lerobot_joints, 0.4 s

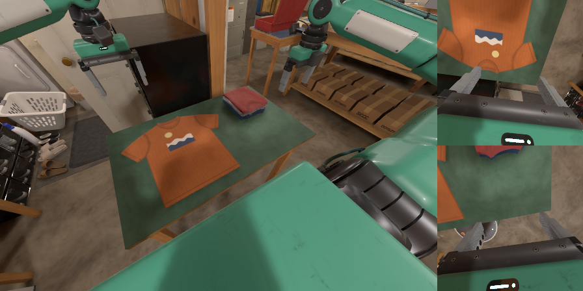R joints 9 100 7 109 105 -102 20, 427 -539 266, 0 0 -100, 0 -100 0, 110. L joints 111 13 -92 74 109 -98 62, 629 -1 310, 0 0 -100, 0 100 0, 110. Torso joints 561. Base. Head -30 51. Camera 120 -42 545, 54 -31 -78, -50 -87 0
{"right_j1.pos": 9.0, "right_j2.pos": 100.4, "right_j3.pos": 7.0, "right_j4.pos": 109.0, "right_j5.pos": 105.2, "right_j6.pos": -101.5, "right_j7.pos": 20.3, "right_grip.pos": 100, "left_j1.pos": 110.9, "left_j2.pos": 12.5, "left_j3.pos": -91.8, "left_j4.pos": 73.9, "left_j5.pos": 108.9, "left_j6.pos": -98.2, "left_j7.pos": 62.5, "left_grip.pos": 100, "t1.pos": 560.9, "forward.pos": 0.0, "left.pos": 0.0, "turn_left.pos": 0.0, "pan.pos": -29.8, "tilt.pos": 51.4}

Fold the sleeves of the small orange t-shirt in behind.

{"right_j1.pos": 8.7, "right_j2.pos": 100.7, "right_j3.pos": 7.3, "right_j4.pos": 109.3, "right_j5.pos": 105.4, "right_j6.pos": -101.4, "right_j7.pos": 20.6, "right_grip.pos": 100, "left_j1.pos": 110.9, "left_j2.pos": 12.9, "left_j3.pos": -91.8, "left_j4.pos": 74.2, "left_j5.pos": 108.9, "left_j6.pos": -98.1, "left_j7.pos": 62.4, "left_grip.pos": 100, "t1.pos": 560.9, "forward.pos": 12.2, "left.pos": -71.3, "turn_left.pos": 1.2, "pan.pos": -29.8, "tilt.pos": 51.4}
